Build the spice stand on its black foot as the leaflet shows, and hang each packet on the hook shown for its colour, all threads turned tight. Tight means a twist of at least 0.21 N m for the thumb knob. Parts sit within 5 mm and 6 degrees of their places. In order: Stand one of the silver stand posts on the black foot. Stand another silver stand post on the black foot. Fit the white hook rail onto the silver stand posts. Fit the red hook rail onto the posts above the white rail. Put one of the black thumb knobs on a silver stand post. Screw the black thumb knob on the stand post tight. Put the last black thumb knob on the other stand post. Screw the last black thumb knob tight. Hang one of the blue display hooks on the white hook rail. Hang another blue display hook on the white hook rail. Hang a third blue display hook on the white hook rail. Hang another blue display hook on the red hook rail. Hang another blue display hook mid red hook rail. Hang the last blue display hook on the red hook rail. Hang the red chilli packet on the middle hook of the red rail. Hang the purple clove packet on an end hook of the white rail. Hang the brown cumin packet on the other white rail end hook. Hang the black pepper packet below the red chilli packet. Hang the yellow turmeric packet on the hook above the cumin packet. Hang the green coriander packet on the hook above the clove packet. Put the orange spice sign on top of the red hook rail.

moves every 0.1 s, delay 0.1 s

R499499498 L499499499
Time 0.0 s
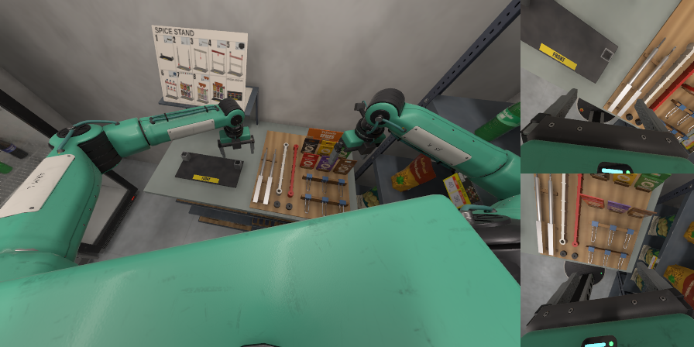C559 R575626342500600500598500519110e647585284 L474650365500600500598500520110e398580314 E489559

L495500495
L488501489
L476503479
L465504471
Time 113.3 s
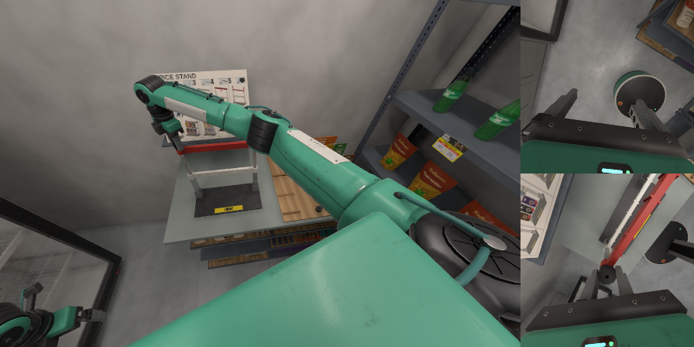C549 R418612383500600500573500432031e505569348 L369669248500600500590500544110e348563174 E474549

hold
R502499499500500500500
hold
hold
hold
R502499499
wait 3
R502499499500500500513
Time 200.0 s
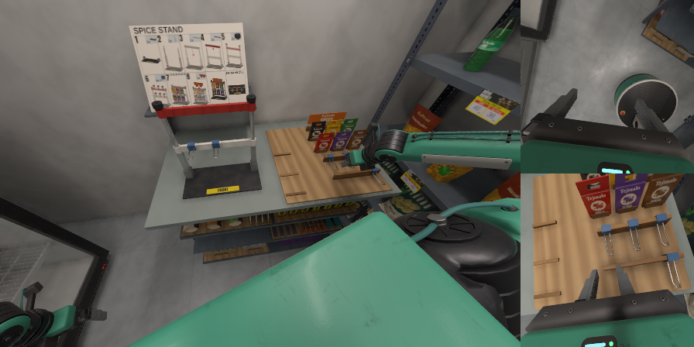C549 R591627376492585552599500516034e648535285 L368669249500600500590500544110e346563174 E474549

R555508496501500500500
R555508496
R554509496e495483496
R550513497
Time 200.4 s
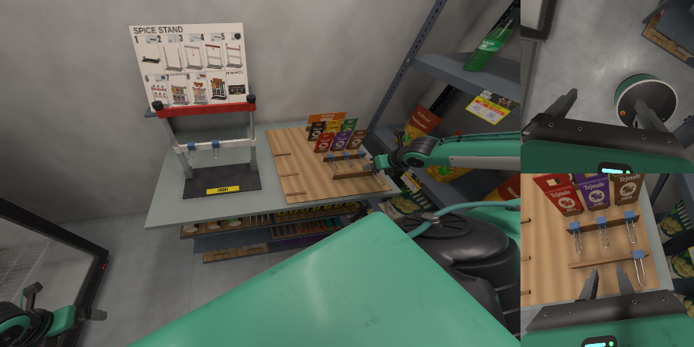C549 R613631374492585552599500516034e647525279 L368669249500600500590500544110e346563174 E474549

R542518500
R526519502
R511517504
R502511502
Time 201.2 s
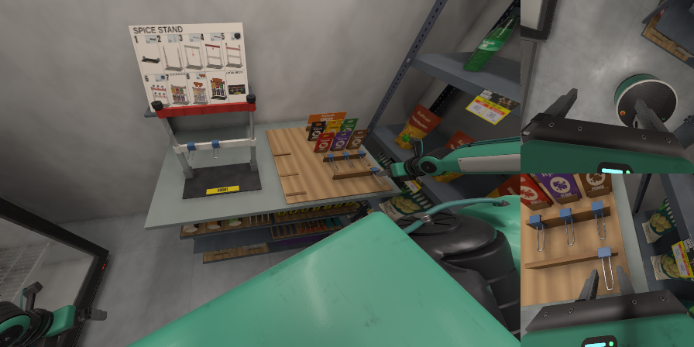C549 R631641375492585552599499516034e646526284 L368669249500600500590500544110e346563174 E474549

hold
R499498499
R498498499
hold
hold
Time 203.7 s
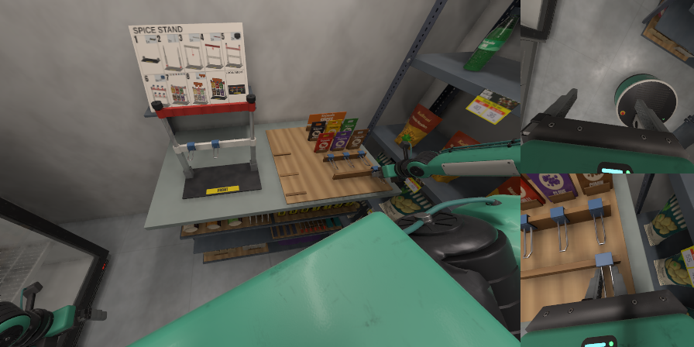C549 R630647381492584553599499516019e646531288 L368669249500600499590500544110e346563174 E474549

R498466497
R493461497
R477465497
R461472497e499492491
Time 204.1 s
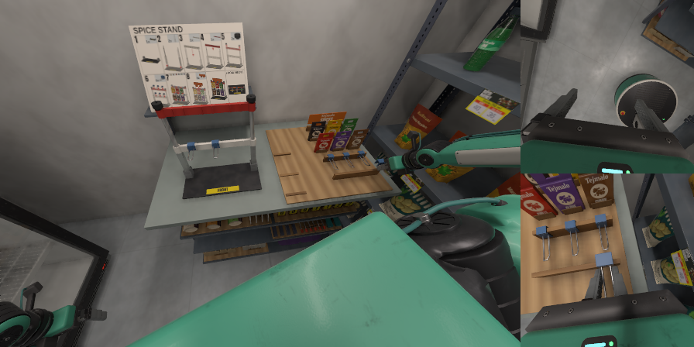C549 R628633380492584553599499516019e645523283 L368669249500600499590500544110e346563174 E474549

R450478498e502503495
R447481499
R446483499499500500500
R446484499
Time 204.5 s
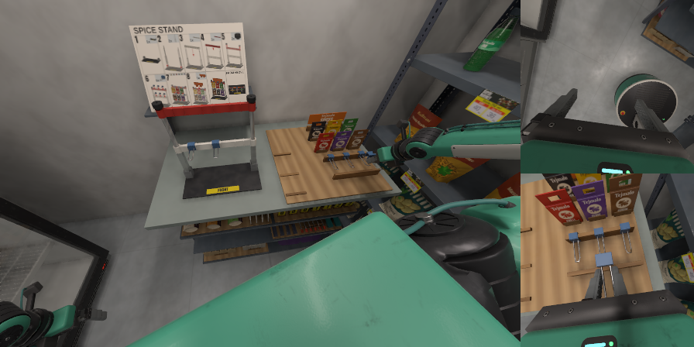C549 R608624380492584553599499516019e646525282 L368669249500600499590500544110e346563174 E474549

R446483499
R447483499
R447483499
R447484498499499500500
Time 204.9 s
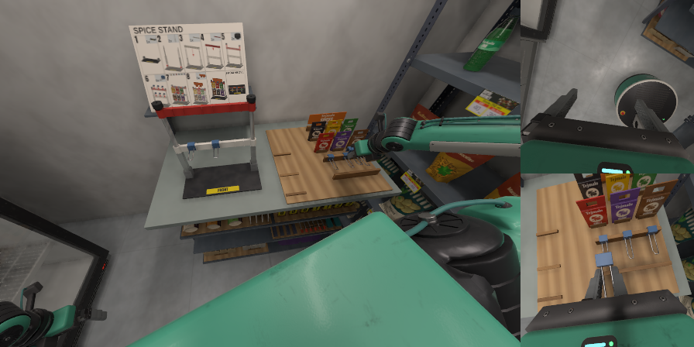C549 R585617380493585553599499515019e647533289 L368669249500600499590500544110e347563174 E474549

R447483499
R447483499
R447483499
R447484499
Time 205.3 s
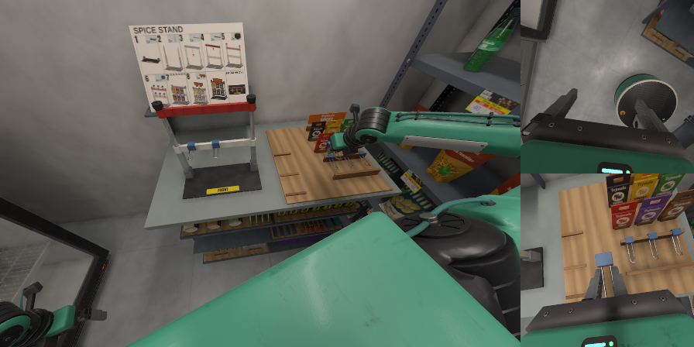C549 R565611380492585552599499516019e645544300 L368669249500600499590500544110e347563174 E474549

R446485499
R446486499e464556552
R446488499499500500500e455549553
R446490499e448541551
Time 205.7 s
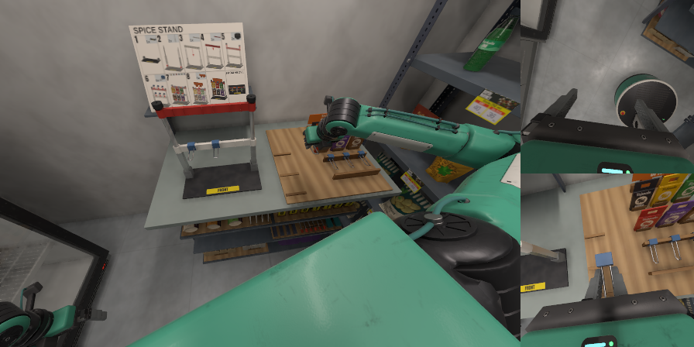C549 R540604379492585552599500516019e630572325 L368669249500600499590500544110e347563174 E474549

R445493499
R445496499
R445499499
R445500499
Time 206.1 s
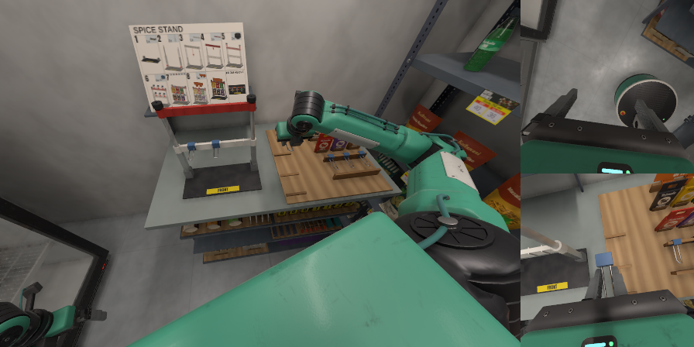C549 R517602379492586551599500515019e606585342 L368669248500600499590500544110e347563174 E474549

R445502499500500500500
R445503499e442507524
R448503501e450495521
R454503503500500501500e457493516
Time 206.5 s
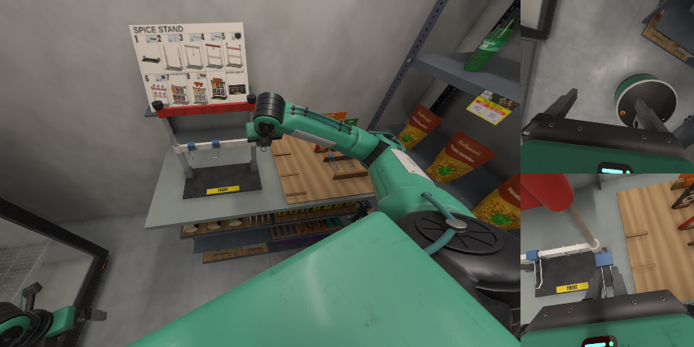C549 R496603379493586550599499515019e588589351 L369669248500600499590500544110e347563174 E474549

R465504509e467497510
R475506515
R485505518
R491504516
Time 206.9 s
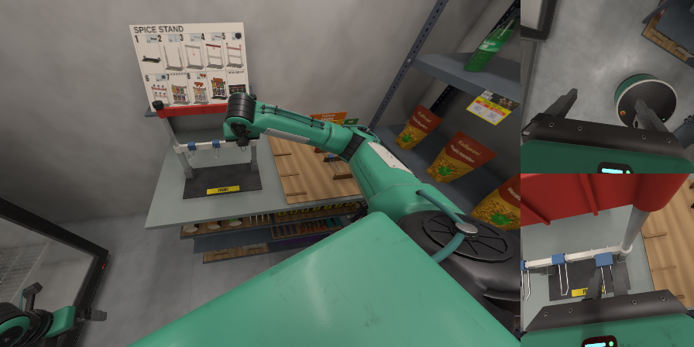C549 R479606383493586550599500515019e572587356 L369669248500600500590500544110e347563174 E474549

R496502509
hold
hold
hold
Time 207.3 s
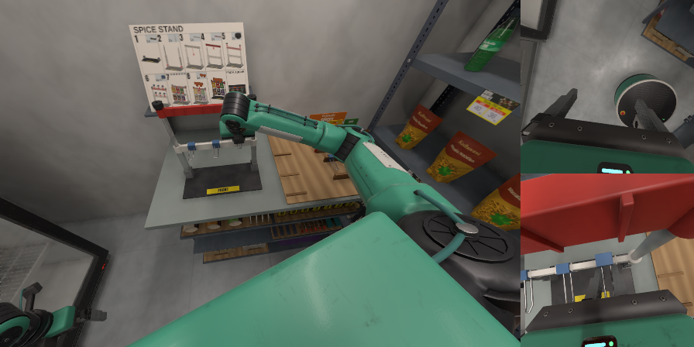C549 R477606387492586550599500515019e571588356 L369669248500600500590500544110e347563174 E474549

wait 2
R503499500
hold
R503500499
R502500499
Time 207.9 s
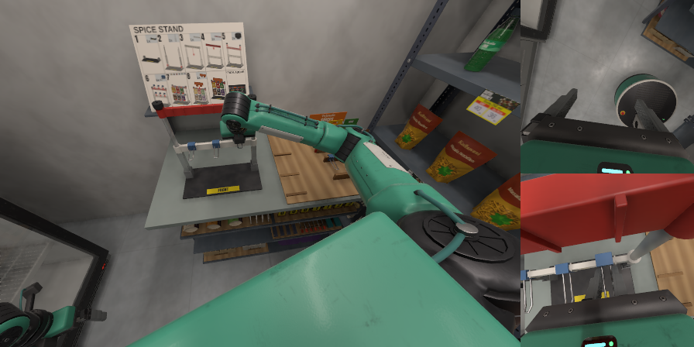C549 R478606387492586550599500515019e571588356 L369669248500600500590500544110e347563174 E474549

hold
hold
R501500500
R501502500
R501504500
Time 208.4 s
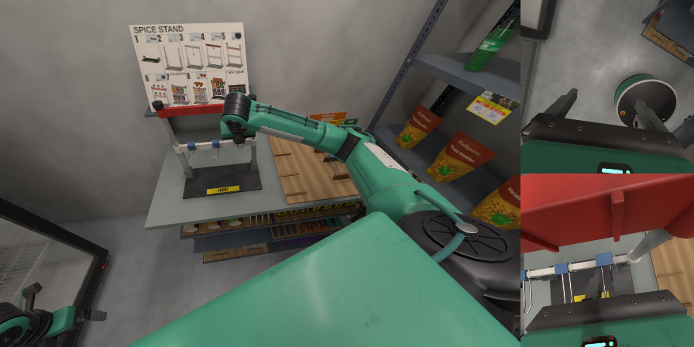C549 R478607387492586550599500515019e571588356 L369669248500600500590500544110e347563174 E474549

R501505500
R502505500
R502505500
R502505500
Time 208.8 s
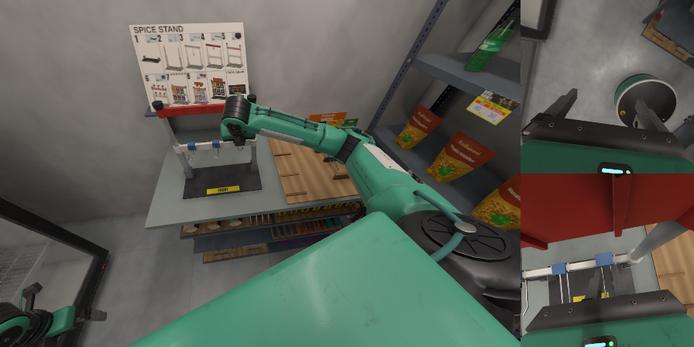C549 R478610387492586550599500515019e572589355 L369669248500600500590500544110e347563174 E474549

R501505499
R501505499
R501505499
R501505500
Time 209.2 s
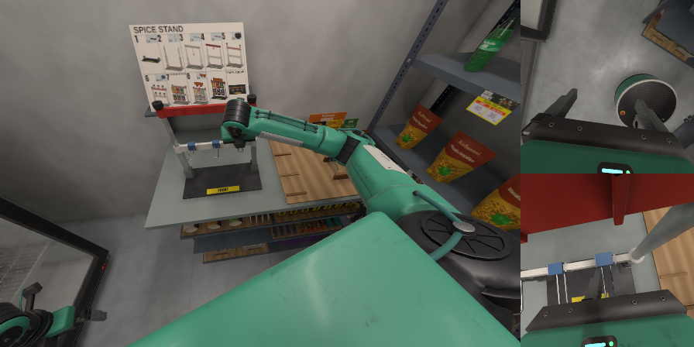C549 R478612387492586550599500515019e572590355 L369669248500600500590500544110e347563174 E474549

R501505500
R502505499
R502505499
hold
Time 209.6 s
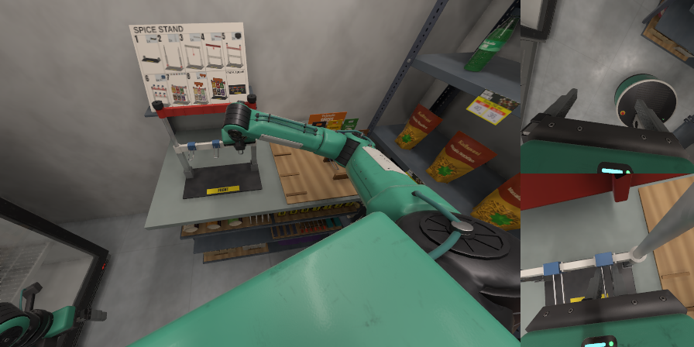C549 R478615387492586550599500515019e572591354 L369669248500600500590500544110e347563174 E474549

R501501500
R501501500499501500500
hold
hold
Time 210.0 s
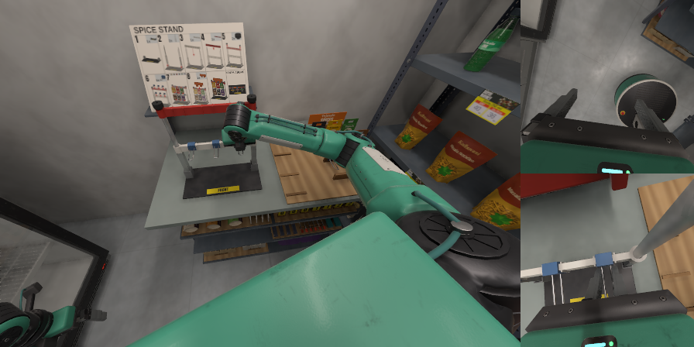C549 R478615387493586550599500514019e572591355 L369669248500600500590500544110e347563174 E474549

R501501499500500500515
hold
hold
hold
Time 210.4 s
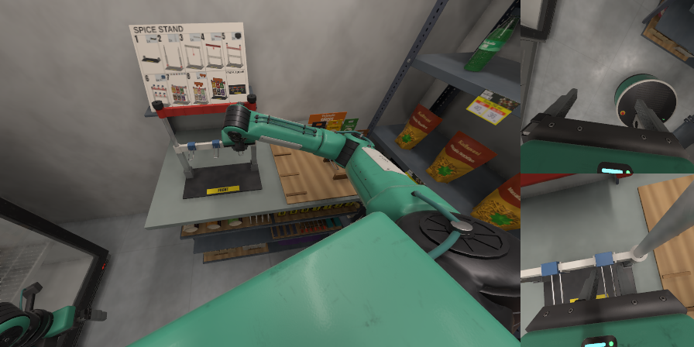C549 R478615387493586551599500514034e572592354 L369669248500600499590500544110e347563174 E474549

R502495497
R503487493
R510480488
R522477485e517488500
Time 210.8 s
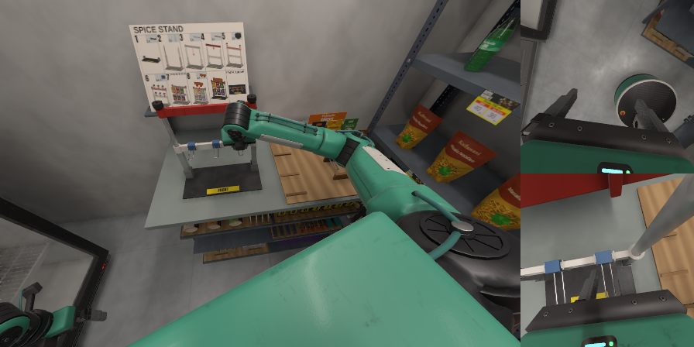C549 R479611385493586550599500514034e573590355 L369669248500600500590500544110e347563173 E474549

R536484489
R548499498
R555512504500499500500
R558515506
